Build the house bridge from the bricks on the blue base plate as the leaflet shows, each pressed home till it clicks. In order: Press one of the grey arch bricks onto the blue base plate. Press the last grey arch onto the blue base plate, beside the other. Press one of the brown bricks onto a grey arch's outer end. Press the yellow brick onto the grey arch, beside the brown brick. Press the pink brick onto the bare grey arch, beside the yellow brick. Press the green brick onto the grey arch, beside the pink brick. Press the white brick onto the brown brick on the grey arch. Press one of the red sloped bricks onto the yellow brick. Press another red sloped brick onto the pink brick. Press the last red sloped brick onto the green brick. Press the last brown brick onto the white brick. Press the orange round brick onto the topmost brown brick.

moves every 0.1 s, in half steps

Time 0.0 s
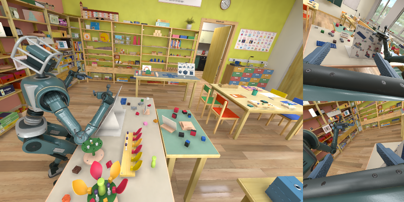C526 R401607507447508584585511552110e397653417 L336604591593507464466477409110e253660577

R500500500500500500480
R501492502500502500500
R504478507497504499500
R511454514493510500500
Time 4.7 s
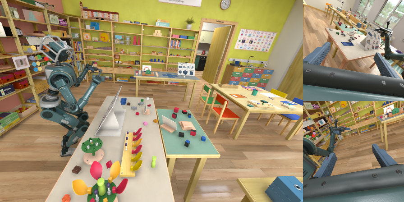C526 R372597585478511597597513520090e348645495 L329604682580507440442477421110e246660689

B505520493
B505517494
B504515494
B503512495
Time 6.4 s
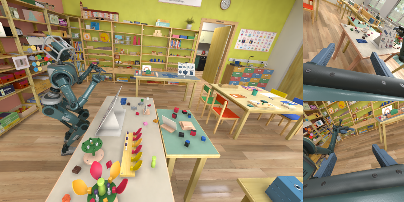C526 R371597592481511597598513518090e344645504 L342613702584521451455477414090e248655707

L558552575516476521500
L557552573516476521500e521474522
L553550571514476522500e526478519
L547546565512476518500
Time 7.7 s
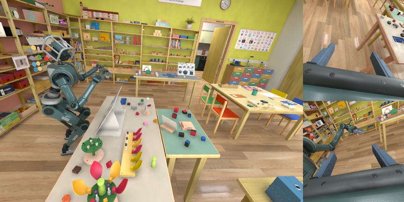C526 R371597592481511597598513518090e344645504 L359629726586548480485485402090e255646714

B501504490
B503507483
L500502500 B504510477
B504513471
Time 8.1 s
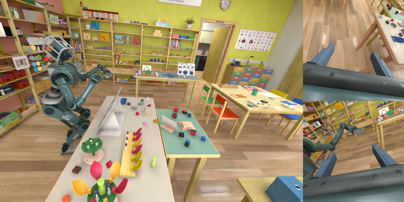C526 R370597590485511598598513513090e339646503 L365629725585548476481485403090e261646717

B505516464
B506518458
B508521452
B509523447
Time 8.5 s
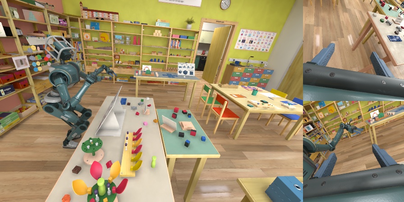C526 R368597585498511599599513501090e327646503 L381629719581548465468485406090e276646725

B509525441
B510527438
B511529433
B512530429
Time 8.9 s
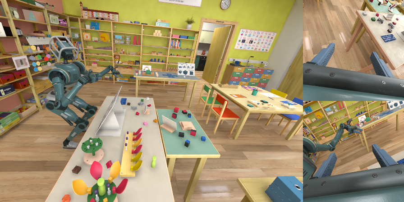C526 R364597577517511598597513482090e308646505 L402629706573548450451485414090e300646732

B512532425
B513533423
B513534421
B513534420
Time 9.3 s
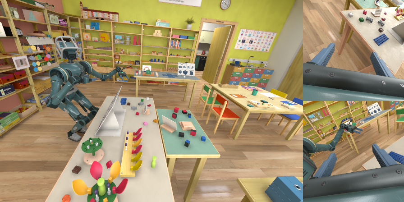C526 R358597569540511591590513459090e286646512 L425629686559548435432485428090e332646735

B514535418
B514535418
B514535418
B514534419
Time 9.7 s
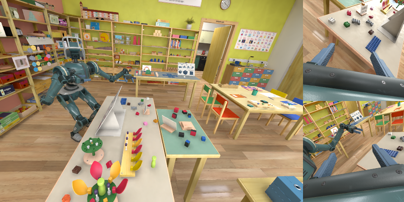C526 R349597563562511578577513437090e264646526 L443629658540548422416485448090e366646729

B514534420
B513534421
B513533423
B512531426
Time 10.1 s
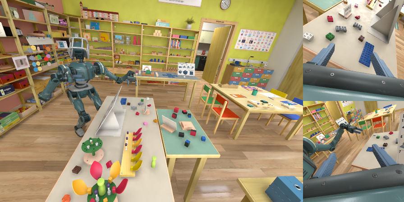C526 R339597559579511561559513420090e248646543 L454629628520548414406485470090e396646716

B512529430
B511528434
B510527437
B509525442
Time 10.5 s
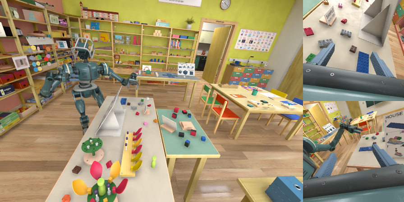C526 R330597557590511543541513410090e237646561 L457629601502548412402485490090e419646699

B508523447
B507520453
B506518459
B506515465
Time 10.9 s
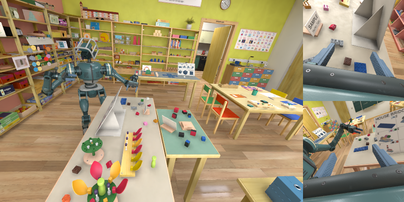C526 R323597557595511529527513405090e232646575 L455629581488548413401485505090e432646684

B505513471
B503510477
B502507484
B501504491
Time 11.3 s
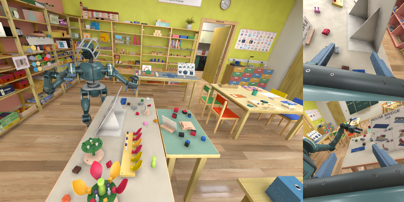C526 R320597557597511522521513403090e231646582 L453629573482548414402485512090e438646676

hold
hold
hold
hold
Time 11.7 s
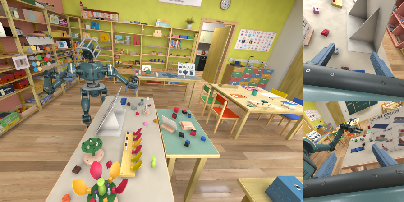C526 R319597557597511521520513403090e231646582 L453629572482548414402485513090e438646676

L505506492502498499500
L509514485505494497500
L519524471510490493500
L529534460513486491500
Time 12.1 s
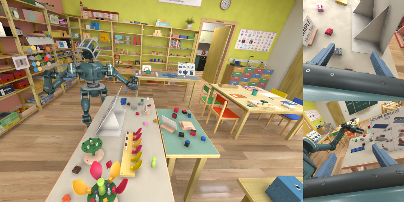C526 R320597558597511521520513403090e231645582 L456633567488553416401488506090e439645673

L536542453517482489500
L538544449518480488500
L538542449516480487500
L533538455514482489500
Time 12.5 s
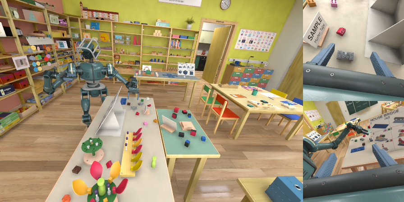C526 R320597557597511521520513403090e231645582 L465643555505563423400496491090e439642662

L524528468512488492500
L514516481507492496500
L506506491503496498500
hold
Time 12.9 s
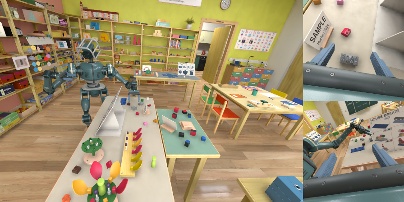C526 R320597557597511521520513403090e231645582 L467646552510567426401500486090e438641656

hold
hold
L501516502500500500492
L501532502
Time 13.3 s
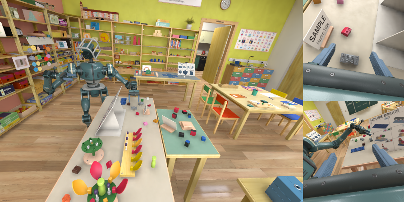C526 R319597557597511521520513403090e231645582 L468648552510567427401500486082e438641657

L500552500e487524509
L500566500500500500496
L500564500
L500554500
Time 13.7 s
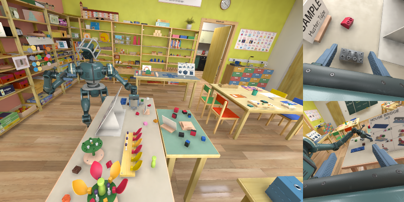C526 R320597557597511521520513403090e231646582 L468661552510567427401500486078e435646659

L500536500
L500520500
hold
hold
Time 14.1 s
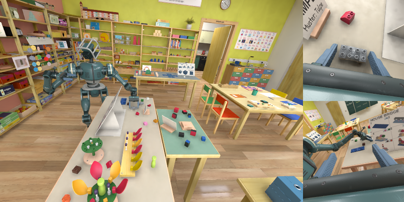C526 R320597557597511521520513403090e231646582 L468665552510567427401500486078e434648660

L500498500500500500460
L500498500500500500460
L500500500500500500460
L500500500500500500460
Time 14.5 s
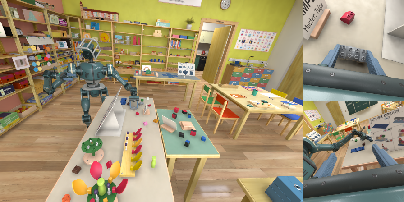C526 R320597557597511521520513403090e231646582 L468665552510567427401500486063e434648660

L500500500500500500490
L500500500500500500490
L500500500500500500490
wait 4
L500492500
L500480500
L499462503500504500500
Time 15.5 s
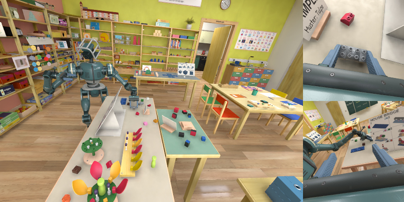C526 R320597557597511521520513403090e231646582 L468663552510567426401500486062e435647659

L495450508500512500500
L484444515500520500500
L466446522500528500500
L448456522500534500500e508494512
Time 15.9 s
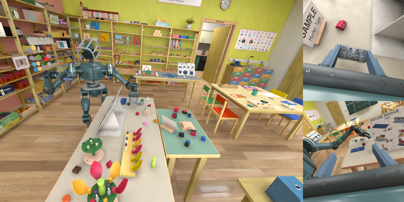C526 R320597557597511521520513403090e231646582 L464652555500567426400500500062e438643661

L430466521500536500500
L423478521500534500500
L420484520501534502500
L423490517501534502500
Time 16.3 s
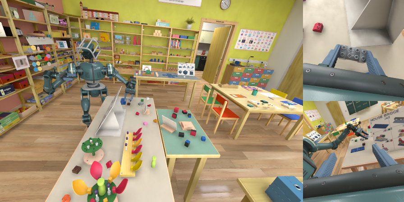C526 R320597558597511521520513403090e231646582 L447646560480567428404501527062e439643664

L429494515500530500500
L445496511498522501500
L467498507499516503500
L483500504501508502500
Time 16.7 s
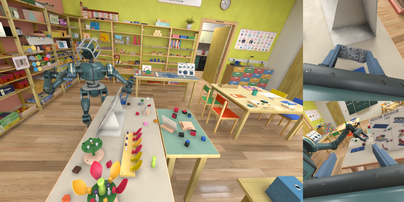C526 R320597557597511521520513403090e231646582 L435645562468567433410500544062e439644664

hold
hold
hold
hold
B499503498
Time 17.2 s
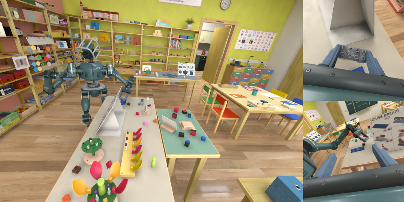C526 R319597557597511521520513403090e231646582 L434645562467567434410500545062e439644664

B497507496
B496510494
B495514493
B494517491
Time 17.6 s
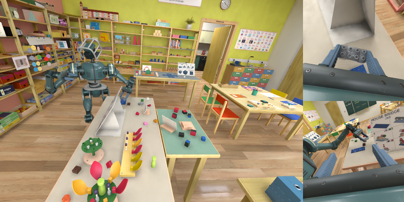C526 R321597561597511519518513402090e233646587 L436645564466567434411500546062e442644665

B493520489
B492522487
B492525486
B491528484
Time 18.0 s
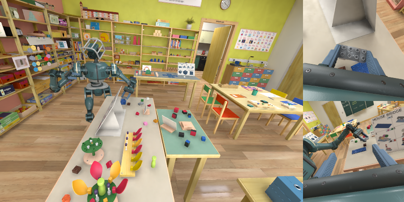C526 R325597569598511515514513402090e237646598 L440645567463567436413500550062e449644668

B490530483
L500500500 B488532482
B488534481
B488535480
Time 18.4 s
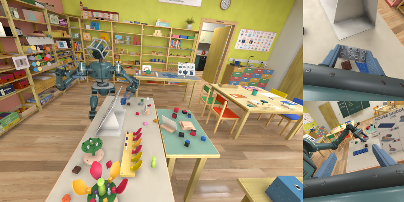C526 R330597579599511510508513401090e244646613 L445645571460567438416500555062e460644671

B488537480
B487538479
B487538479
B487538479
